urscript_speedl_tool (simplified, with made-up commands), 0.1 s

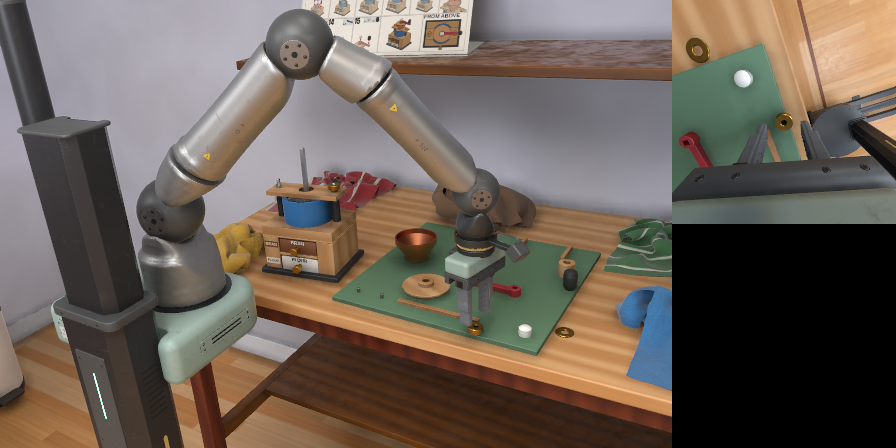R 196 595 970, 0 100 0, -73 0 -69, 44. Base. Camera 649, -3 39 92, 100 8 0

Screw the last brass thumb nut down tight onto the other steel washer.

speedl(in_tool([0.003, 0.005, 0.063, 0.00, 0.00, 0.00]), a=5)
rq_move(152)
set_base([0.000, 0.000, 0.00])
